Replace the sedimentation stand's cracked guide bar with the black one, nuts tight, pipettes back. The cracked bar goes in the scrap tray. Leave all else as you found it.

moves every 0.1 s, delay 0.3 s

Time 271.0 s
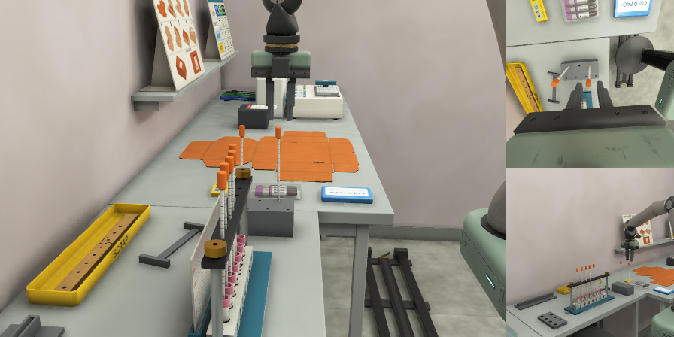C517 R511554504500600500600500491026e593464478

R500517498
R500511499
R500505499
hold
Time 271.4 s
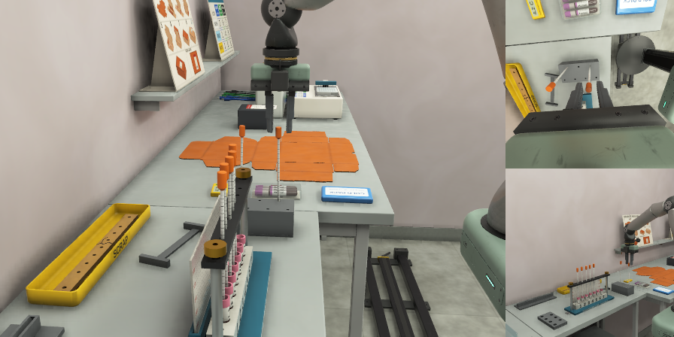C517 R511561503500600500600500491026e591465479

hold
R500500500500500500484
hold
hold
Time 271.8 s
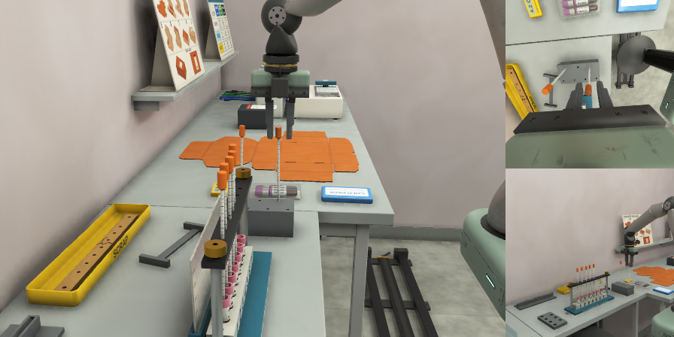C517 R511562503500600500600500491026e590465480

R500500500500500500497
hold
hold
R500499500
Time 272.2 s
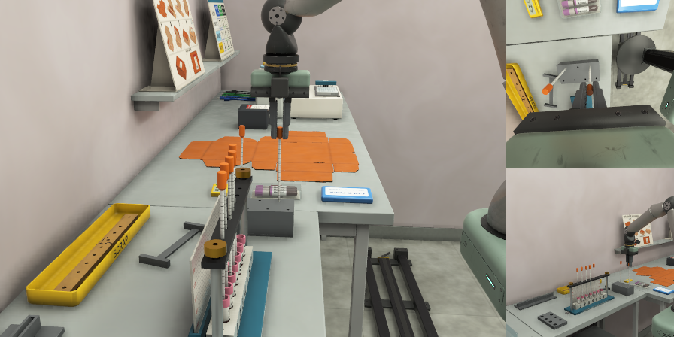C517 R511562503500600500600500491011e590465480

R500492500
R500483500
R500469500
R500458499
R497453495
R493455489
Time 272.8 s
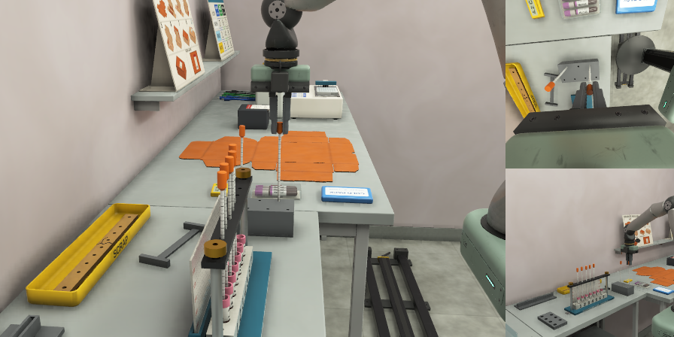C517 R511557503500600500600500491011e593464478

R487461478499500500500
R483467468
R480471463499500499500
R479471462
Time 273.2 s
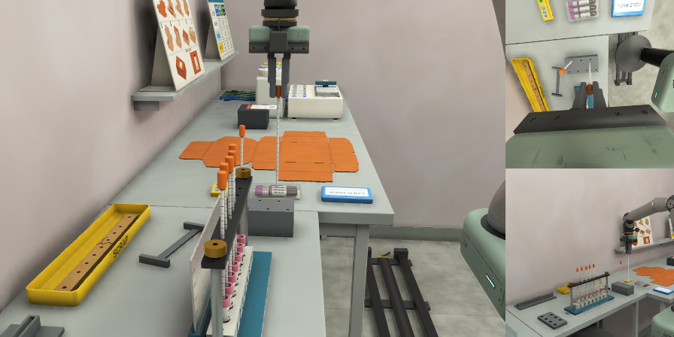C517 R509537499499600500600501491011e595463475

R479472462499500500500
R480474460
R483480457
R487487453
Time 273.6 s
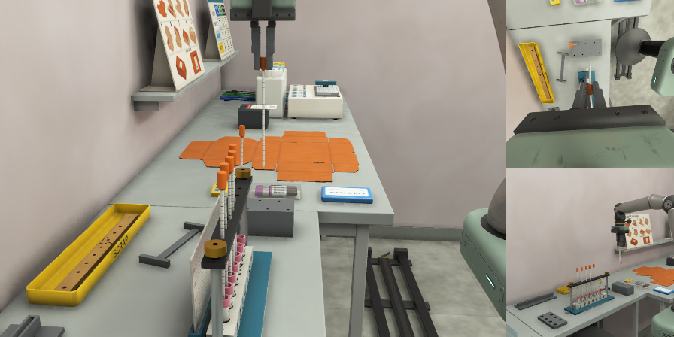C517 R500523483500600499600500491011e589465473

R492494450
R495499451
R496501456
R496501464
